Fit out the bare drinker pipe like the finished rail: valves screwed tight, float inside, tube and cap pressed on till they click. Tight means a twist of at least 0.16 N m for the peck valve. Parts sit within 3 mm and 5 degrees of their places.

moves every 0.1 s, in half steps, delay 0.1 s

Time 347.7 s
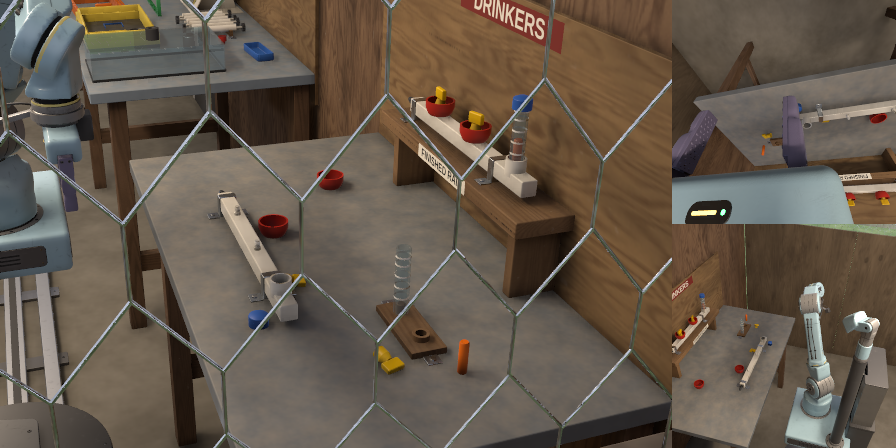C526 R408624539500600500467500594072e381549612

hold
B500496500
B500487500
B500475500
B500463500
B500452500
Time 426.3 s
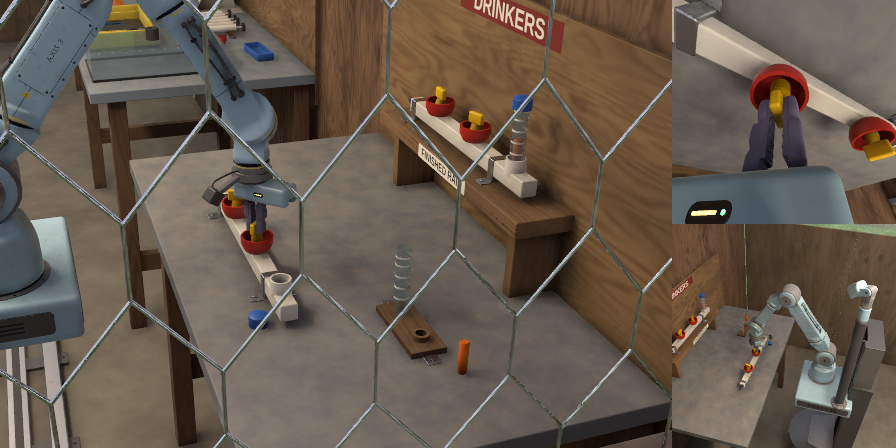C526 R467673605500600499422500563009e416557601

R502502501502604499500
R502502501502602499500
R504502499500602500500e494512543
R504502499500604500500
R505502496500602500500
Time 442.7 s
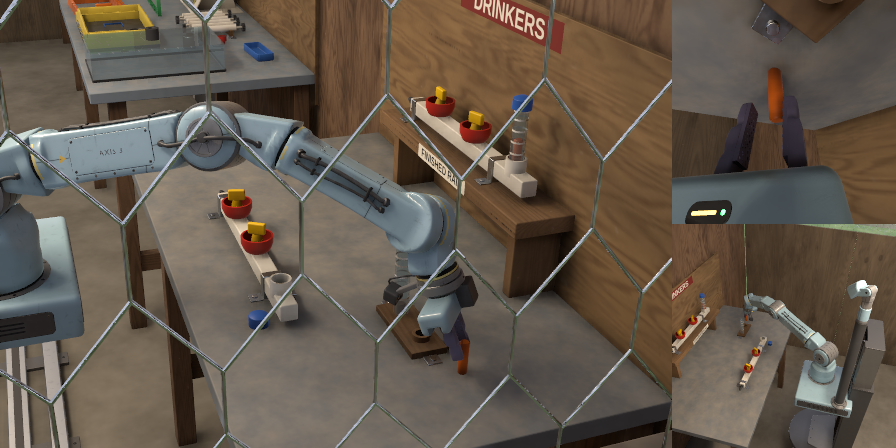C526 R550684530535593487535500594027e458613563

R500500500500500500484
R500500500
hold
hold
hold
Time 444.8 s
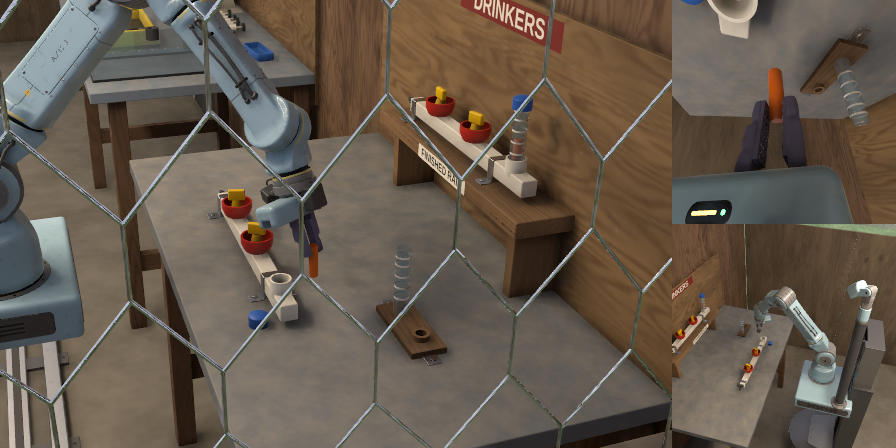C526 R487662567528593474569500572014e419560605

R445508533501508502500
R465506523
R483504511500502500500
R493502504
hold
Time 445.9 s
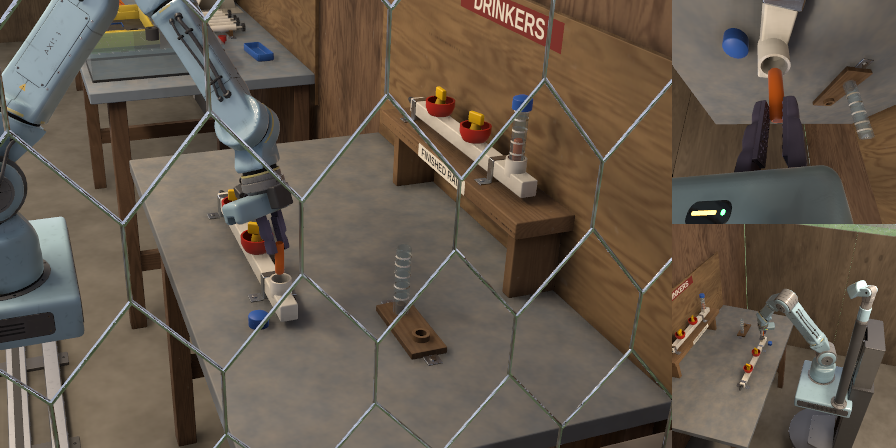C526 R481666571526593473571501570014e417560610

R500526500
R500518500
R498512501
R500506500
R500502500
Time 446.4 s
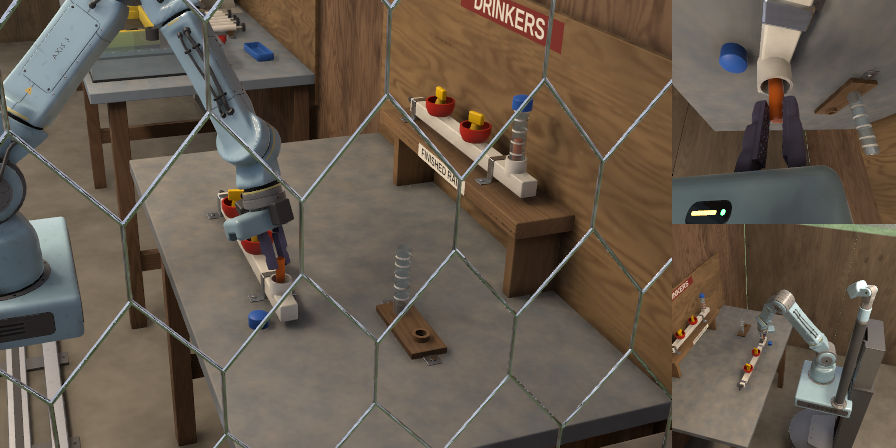C526 R481672570526593473571501570014e420562609

hold
R500500500
hold
R500500500500500500513
hold
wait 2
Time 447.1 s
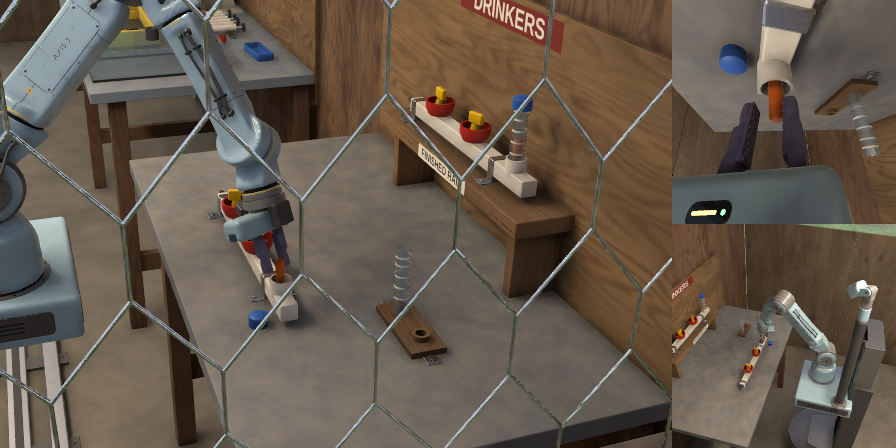C526 R481672570526593473571501570027e420562609

hold
hold
R505480503
R516458506501496502509
R548448507507480508500
R580448501511464516514
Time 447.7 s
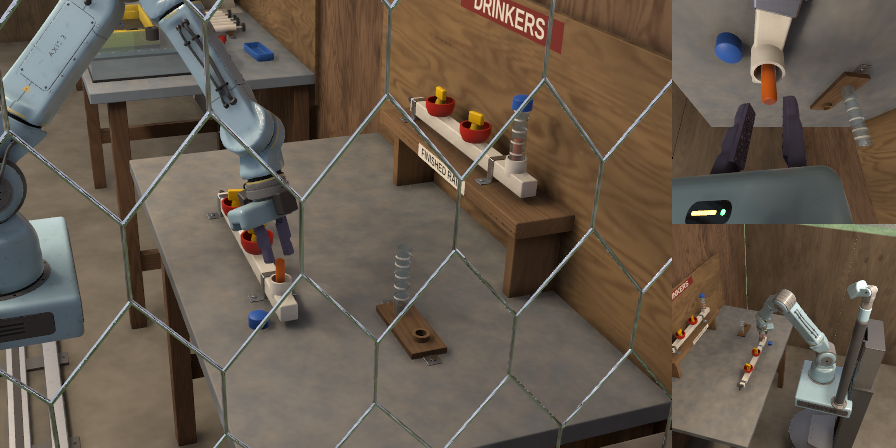C526 R489663572524595479564501577038e419560607

R597454496514458519500
R600462500513454521504
R591474498510458520500
R583480498510462518500
R577482498508466519500
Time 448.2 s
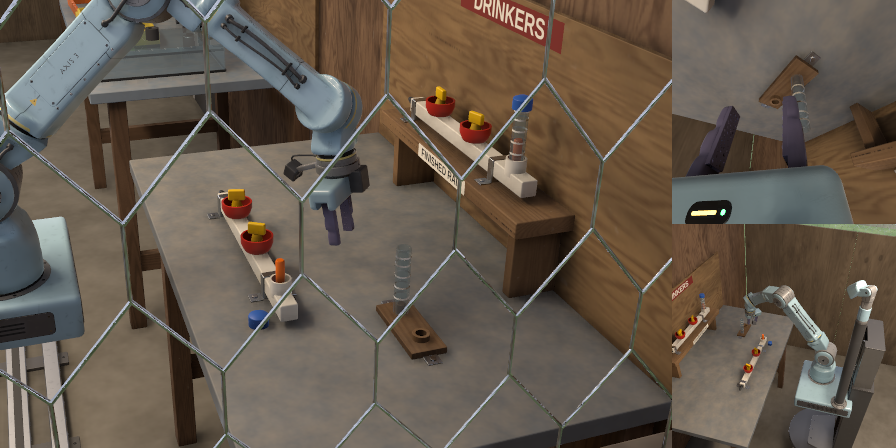C526 R512655571512599495532501595046e433569591

R572486497505472515500
R566490499504474513500
R556494498503480510500
R543500498502488506500
R527500500501494504500
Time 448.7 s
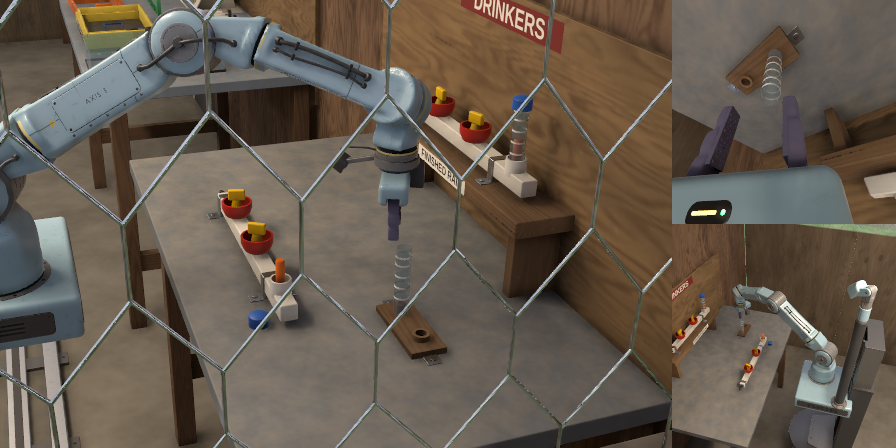C526 R529653571500600500510500600046e448586584

R513500500
hold
R500500500
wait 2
R500504500500500500495
R499522496
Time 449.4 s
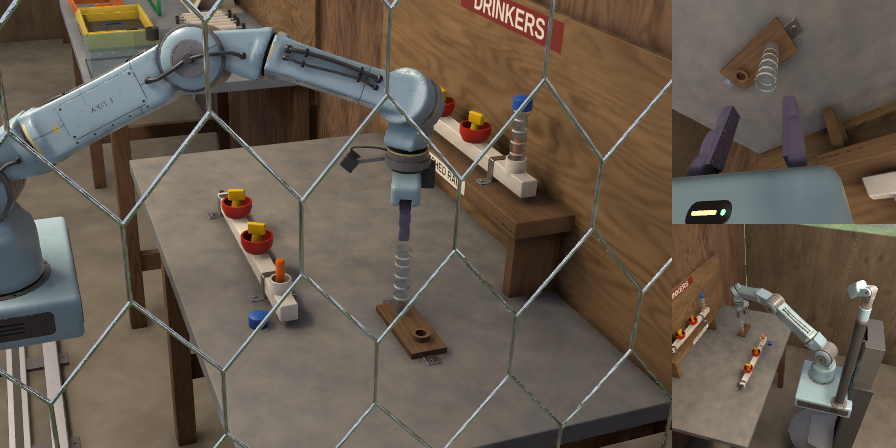C526 R530653571500600500509500600046e449589583

R498542492500500500495
R498558492
R500562494
R501552496
R499538498
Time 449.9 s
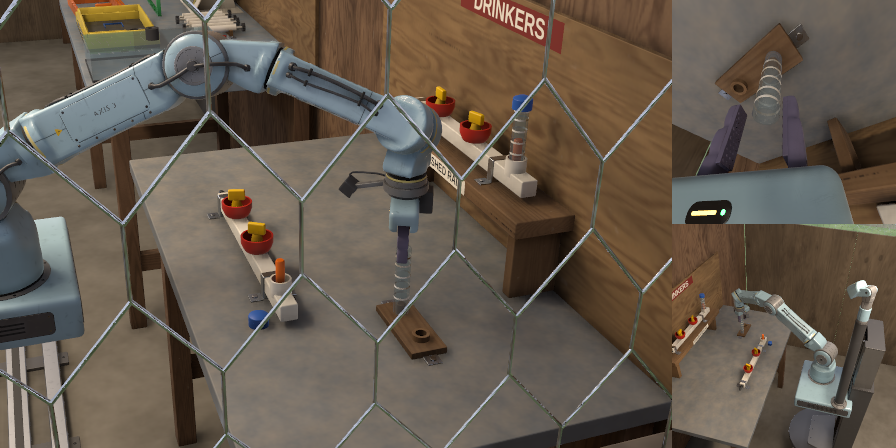C526 R529668569500600500509500600039e452593583

R499520498
R499508498
hold
hold
R500500500500500500478
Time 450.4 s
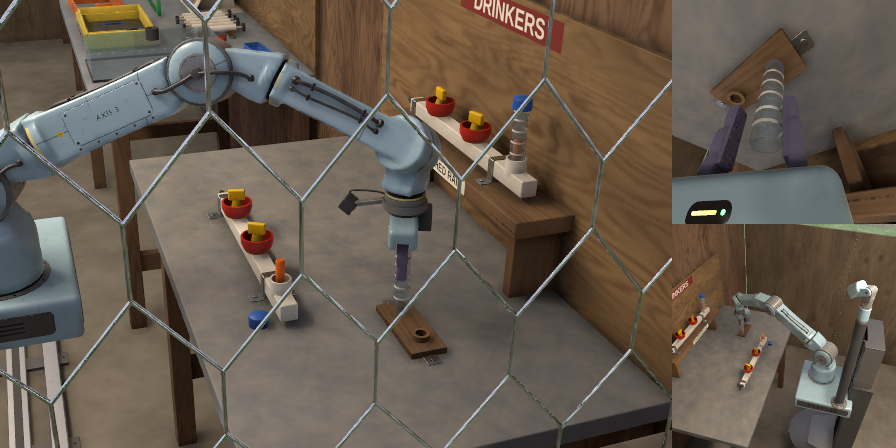C526 R529670569500600500509500600039e452594583

hold
hold
hold
hold
hold
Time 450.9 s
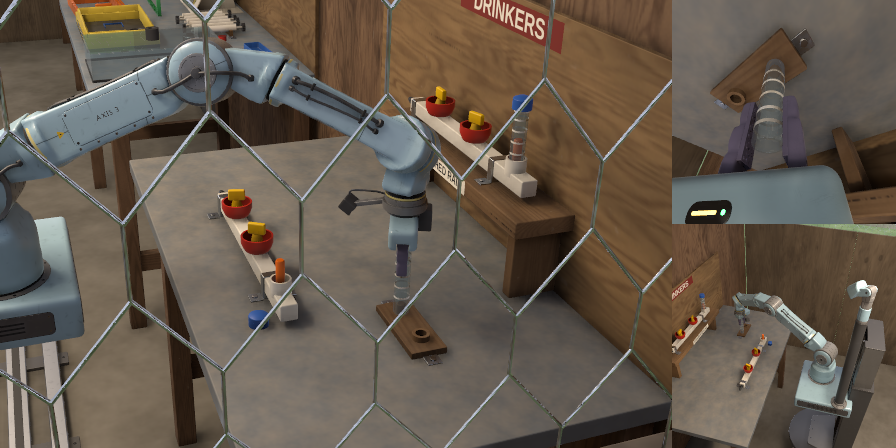C526 R529671568500600500510500600024e452594583

hold
R500498500500500500490
hold
hold
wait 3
R500476500
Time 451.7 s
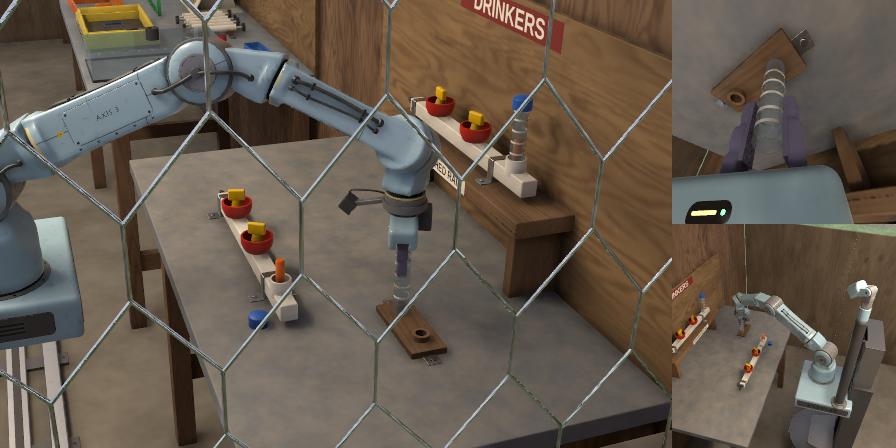C526 R529670568500600500510500600023e452594582

R494450500
R467424501
R439416506
R412424507
R397444505
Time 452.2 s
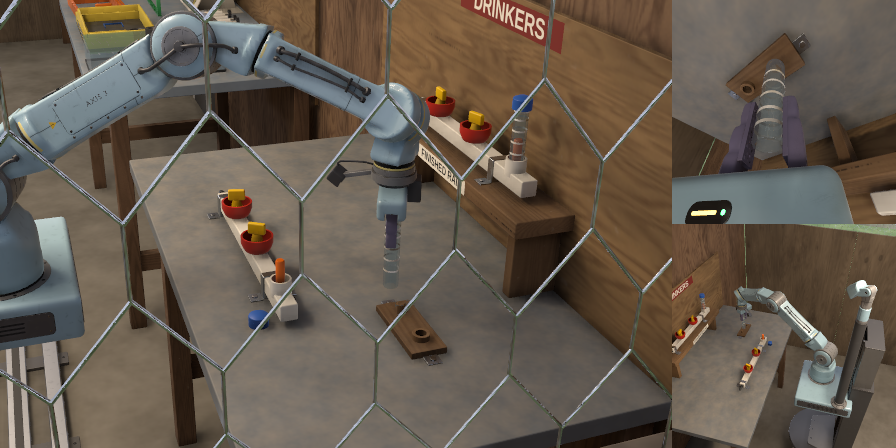C526 R517652569500600500510500600023e440576584

R387458506e410406518
R381466508
R388480508
R402494506
R430504504
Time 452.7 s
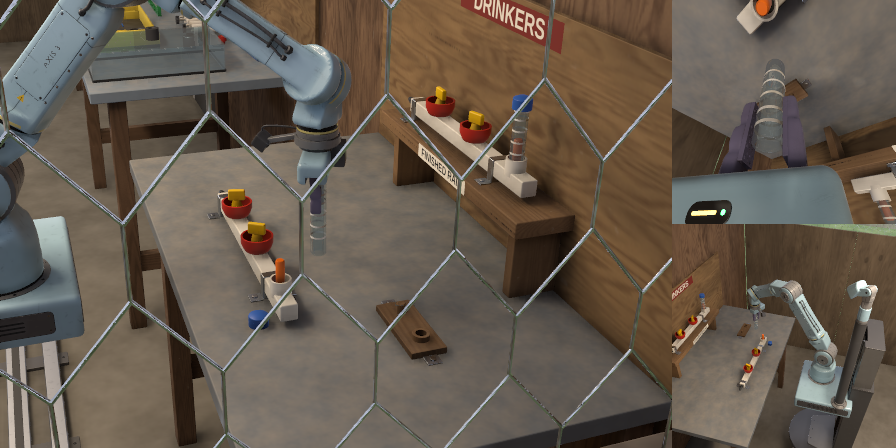C526 R490644571500600500510500599023e416554587

R455508503
R476508503
R490506501
hold
hold
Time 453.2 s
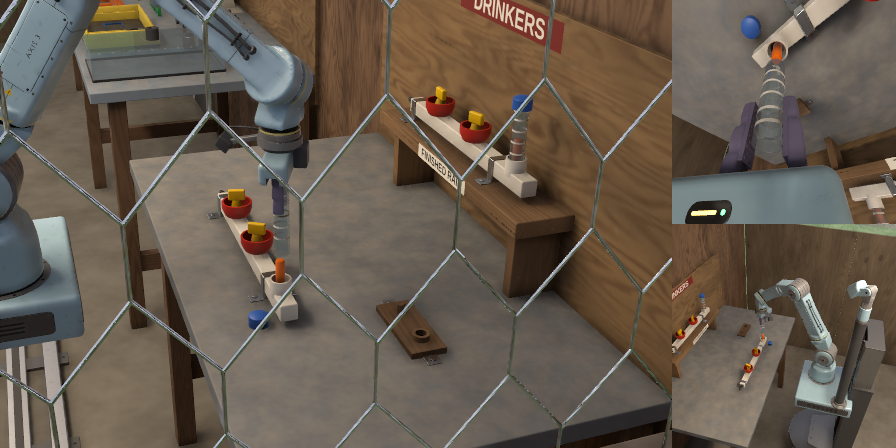C526 R481646572500600500510500600023e412552587

hold
R496506501
R492516502501498498500
R495526504
R498532501
R500536500
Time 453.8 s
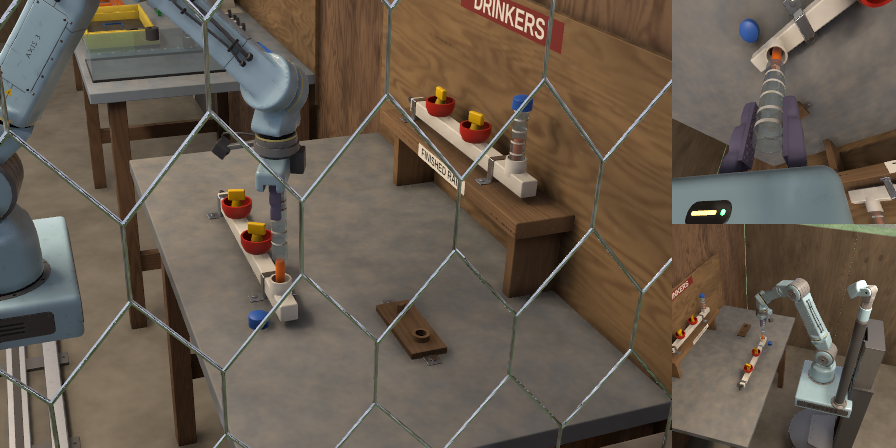C526 R480651572501600500509499600023e413552587

R500534500
R500534500
R500534500
R500530500
R501522502
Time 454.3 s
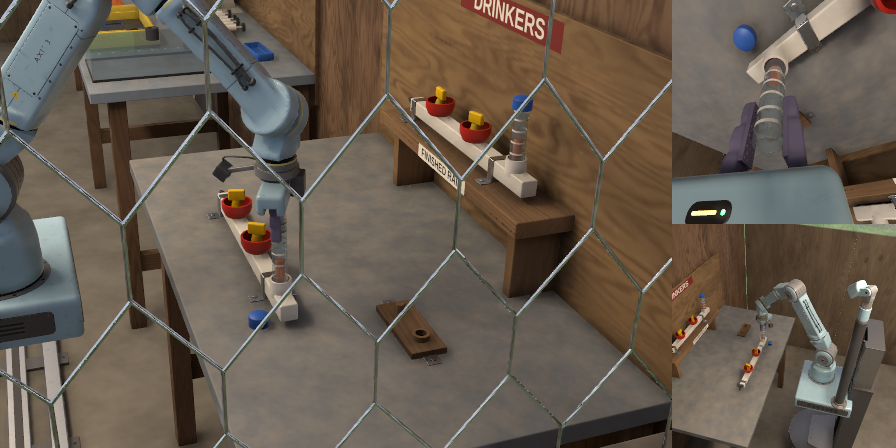C526 R480660572501600500509500600023e418556587

R500516500
R500514500
R500514500
R500520500
R501526502
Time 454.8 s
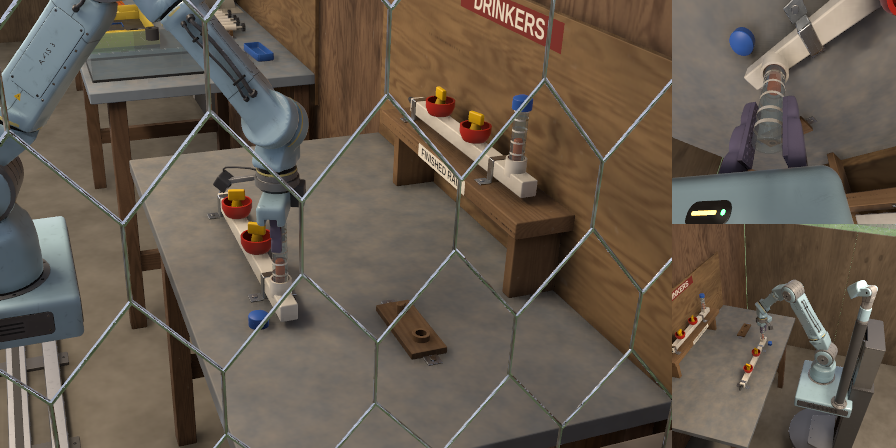C526 R480663572501600500509500600024e420557587

R499530502
hold
hold
hold
R500516500
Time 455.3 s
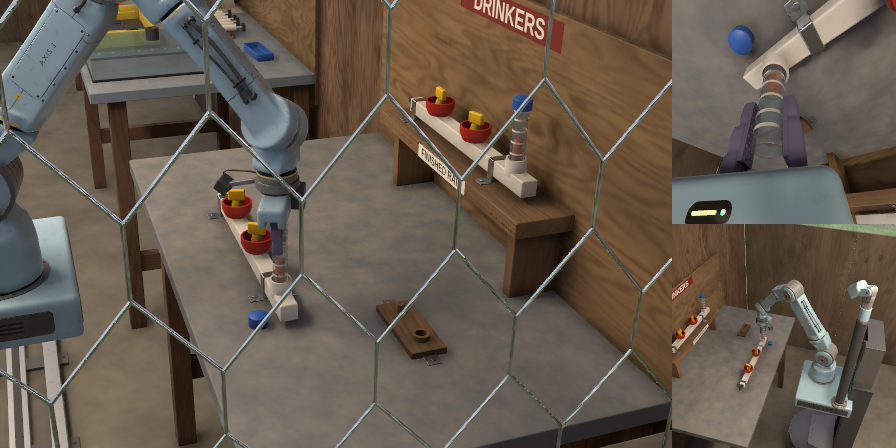C526 R480663572502600500509500600023e420557587

R500506500
R502502499
R502498499
R502496499
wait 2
R502496499501502502516
hold
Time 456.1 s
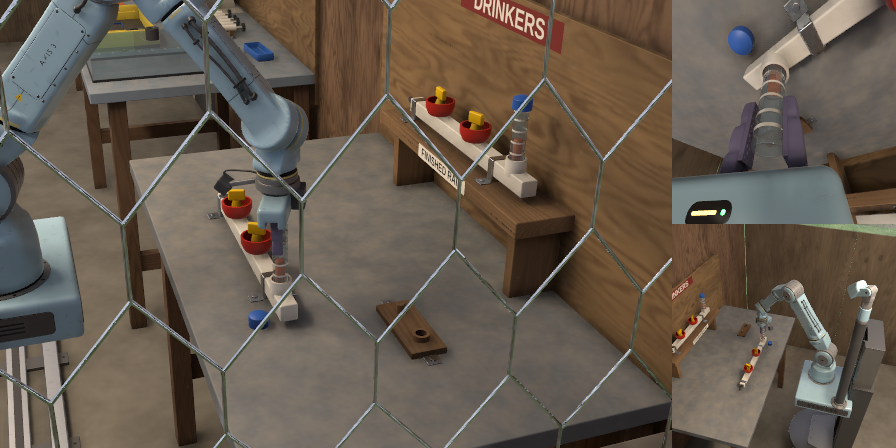C526 R480663572502600500509500600027e420557587

hold
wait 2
R499500498
hold
hold
R499480504
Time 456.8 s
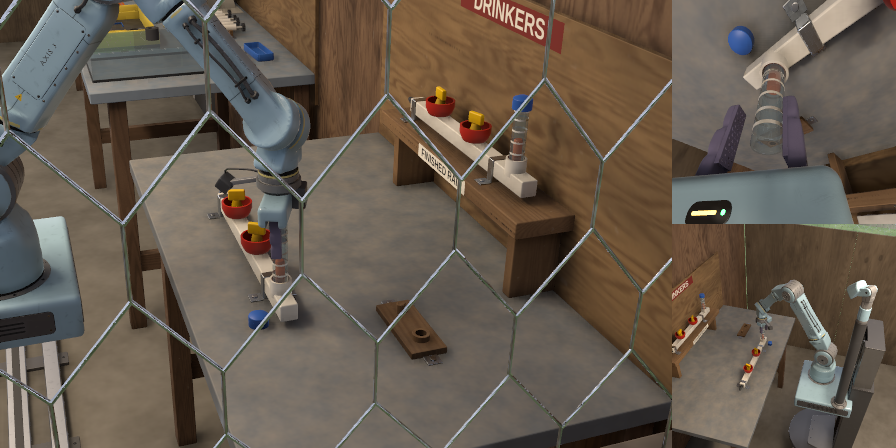C526 R480663572501600500510500600040e420557587

R497456509
R485424506500496500500
R473410500500490500509
R445438489501468496500
R423484481500446492512
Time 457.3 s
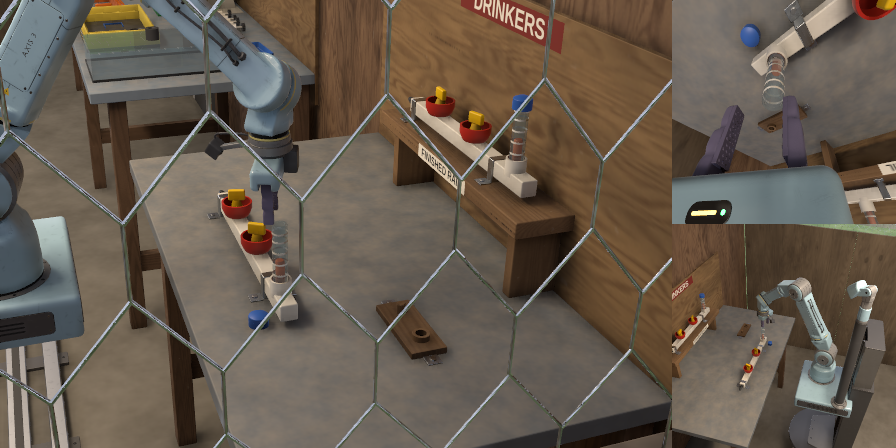C526 R474646572502600501498499600049e406548585

R428538475501434489500
R451578477503434489500
R475600478503442491500
R492604479502452493500
R509594483503468495500
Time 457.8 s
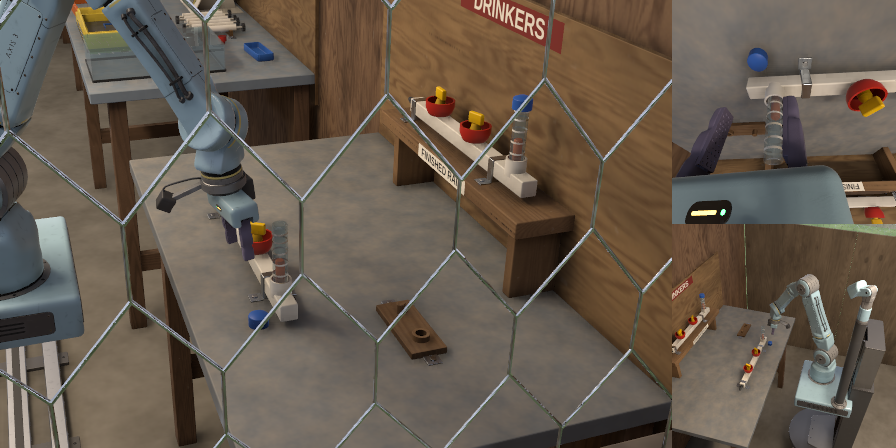C526 R462668565510599507443500582053e408549575

R519580488501480498500
R519560492501488498500
R513538496
R505518496
R504506499500500500500
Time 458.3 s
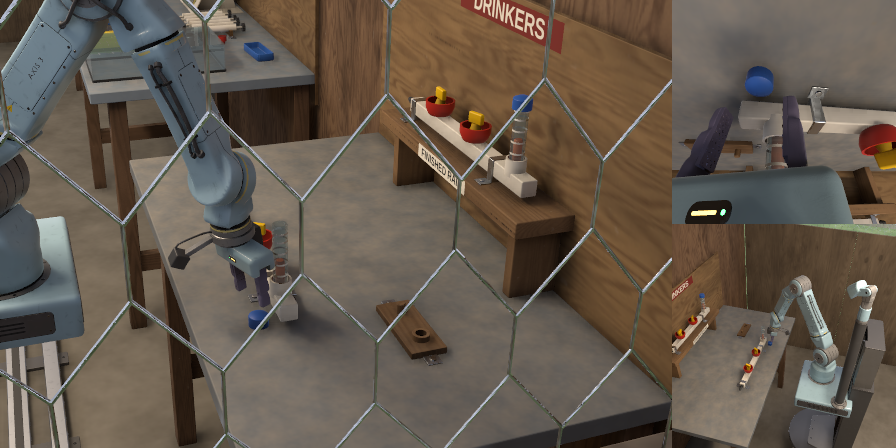C526 R466680564511599509437500577053e420558567

R502502499
hold
hold
hold
R504514499500500500497
R509530495500500500493
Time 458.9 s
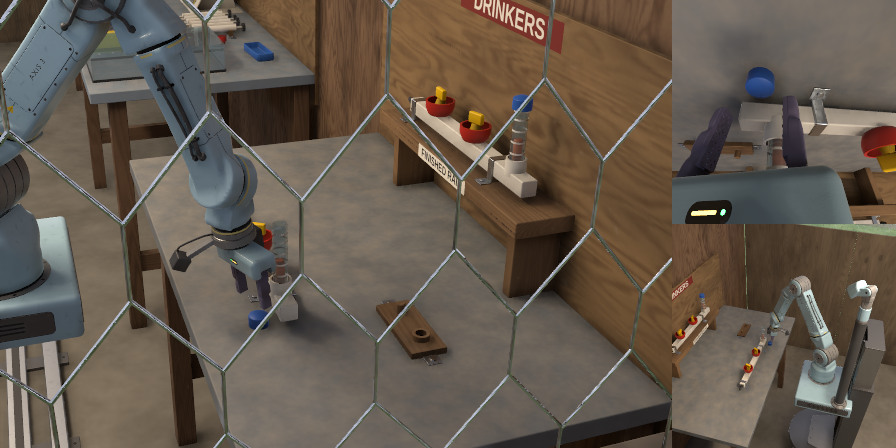C526 R466683563511599509436500577048e421559567

R510540493
R509540495
R510534497
R506526500
R502516499
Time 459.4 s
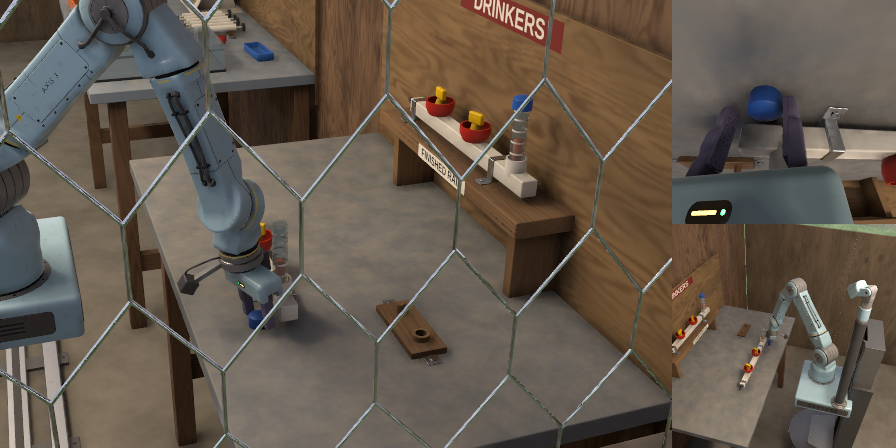C526 R468691562511599509436500577046e429566563

R502508499
R502502499
hold
R500500500500500500478
hold
hold
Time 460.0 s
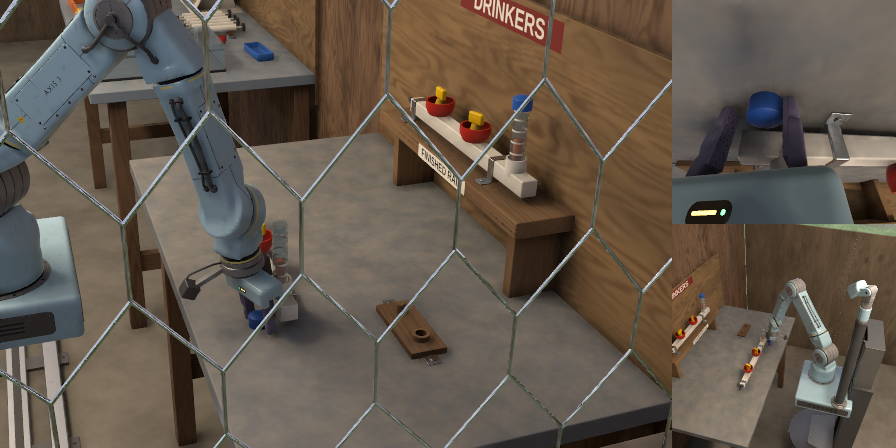C526 R469692562511599509437500577037e430566563

hold
hold
hold
hold
R500500500500500500490
hold
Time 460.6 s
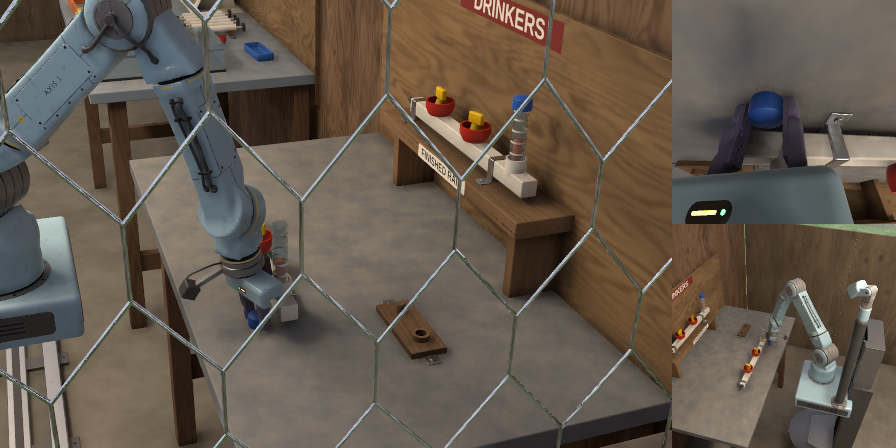C526 R469692562511599509437500577032e430566563

hold
hold
hold
R492480502
R487456504500502500500
R485424506500508500500
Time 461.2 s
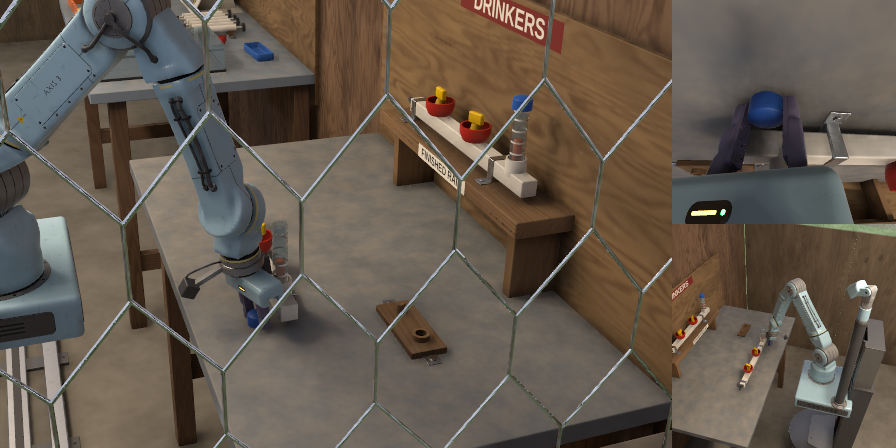C526 R467687563511599509437500578031e426563564

R490400507500512500500e428438553
R491390511500514500500e419440557
R493388512500516500500e416448546
R495388512499520502500
R500396515501526502500
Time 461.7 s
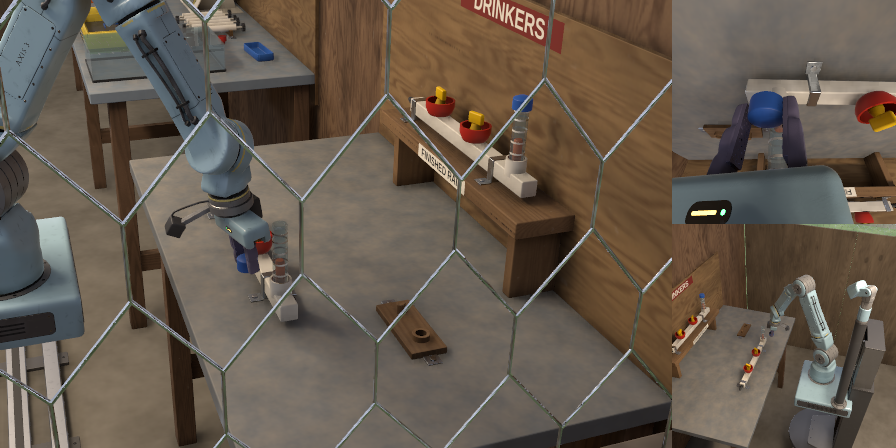C526 R465658566512599507449500586031e404548577

R522420525500546500500
R543450531500566500500
R564480527500564500500
R574498516500554500500
R563510508500540500500
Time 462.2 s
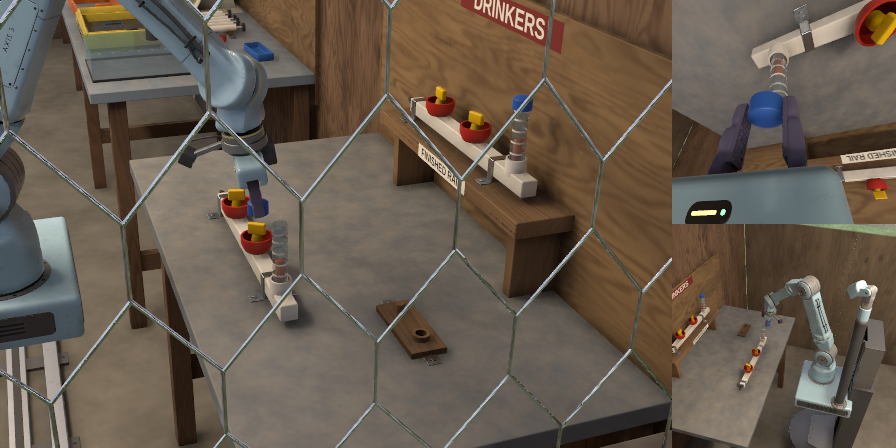C526 R476645572514599501494500600031e405548586

R539516505502524499500
R517510501
R506506500500502500500
R500502500
hold
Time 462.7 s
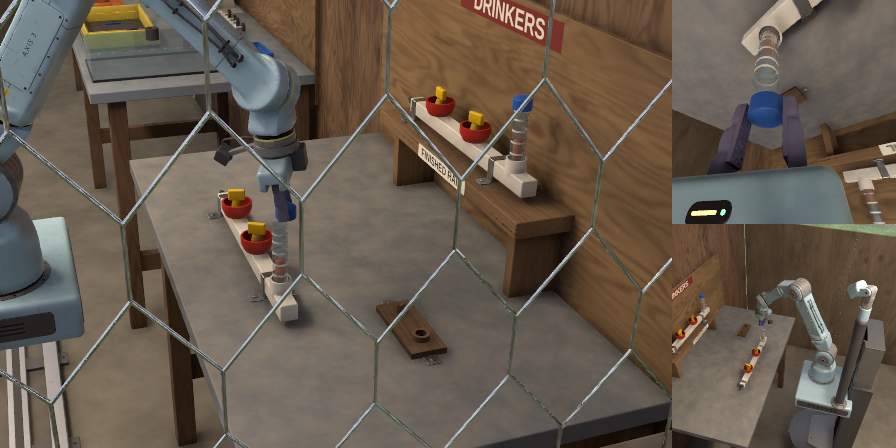C526 R483648573514599499509500600031e410551588

hold
hold
R492504502
R486508502
R488510501
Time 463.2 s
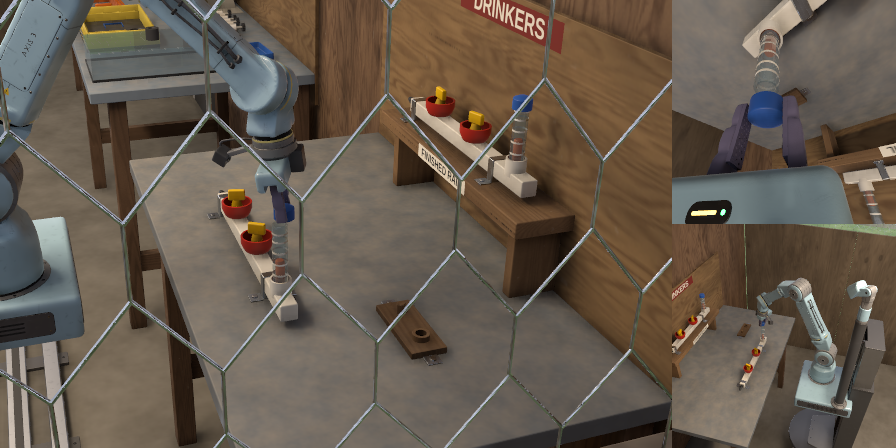C526 R482649573514599499509500600031e409550588

R494514500
R498516501
R500518500
R500518500
R500516500
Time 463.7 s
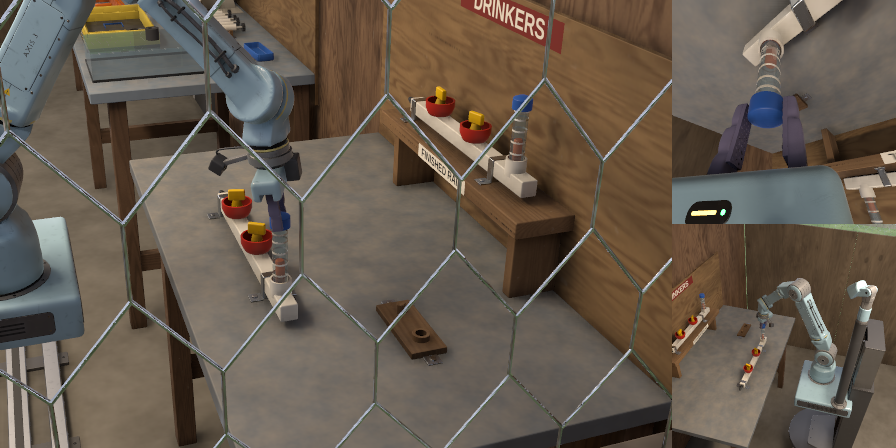C526 R481653573514599499509500600031e411551588

R500516500
R500516500
R502522501
R502526499
R502526499
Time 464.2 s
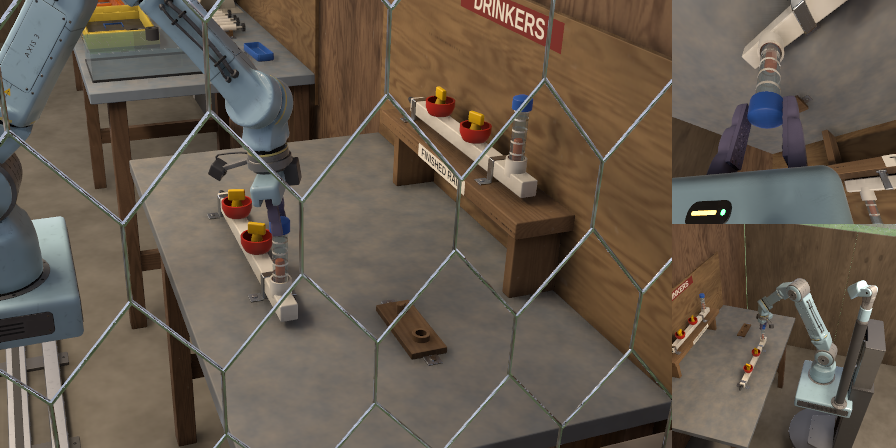C526 R481655573514599498509501600032e412552588

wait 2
R502516499
R500508500
R500502500
R500498500
R500496500
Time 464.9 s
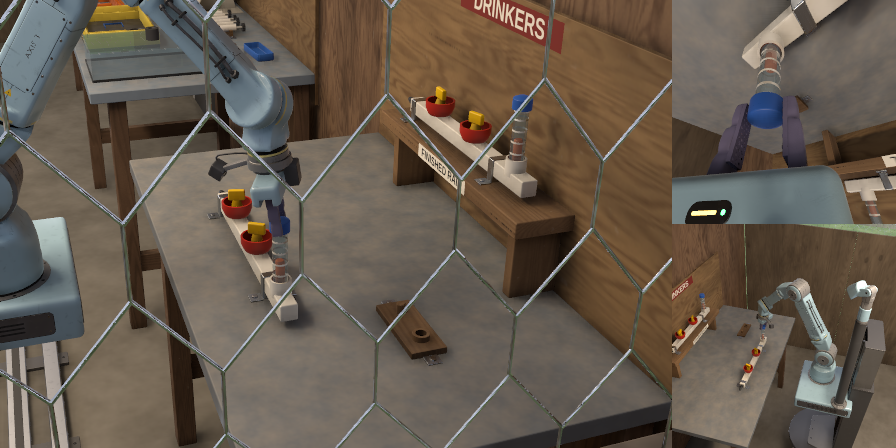C526 R481655573514599498509500600031e411552588

hold
hold
R500496500500500500518
hold
hold
hold
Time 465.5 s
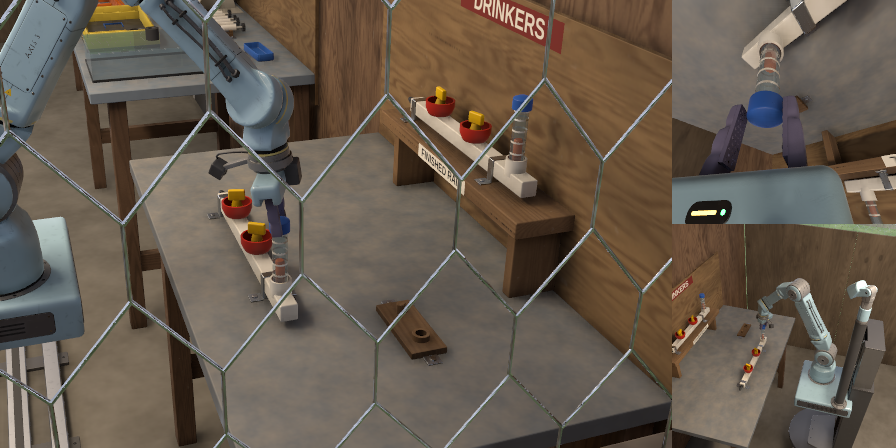C526 R481654573514599498509500600049e411551588

hold
hold
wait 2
R499480504
R497458509500500500507
R478440509
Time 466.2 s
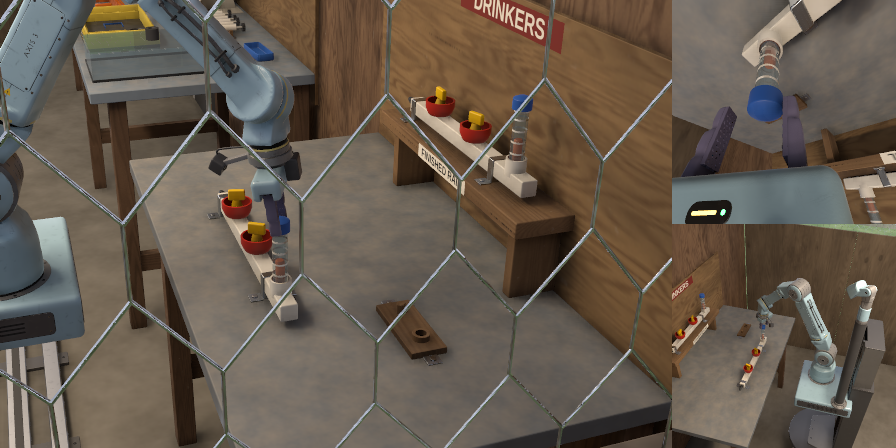C526 R480649574514599499509500600051e408550588

R457434502500500500516
R438442502
R434460501500500500509
R444474500
R460482499
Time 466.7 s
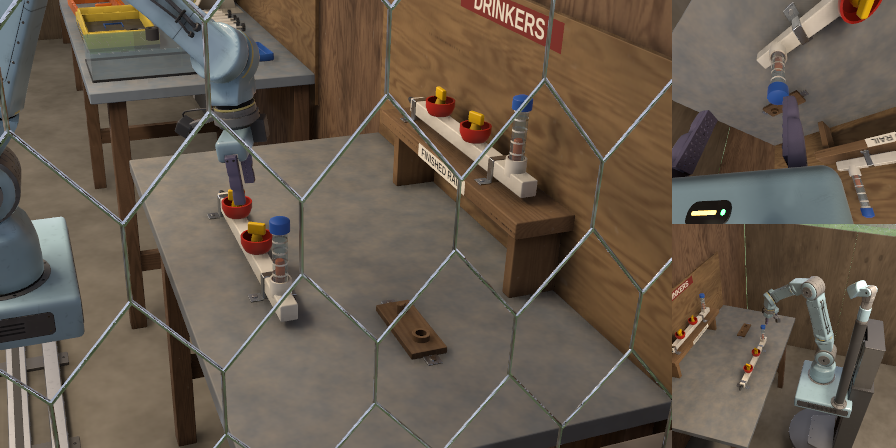C526 R466636574514599499509500600072e389542585

R482492501
hold
hold
R500500500
hold
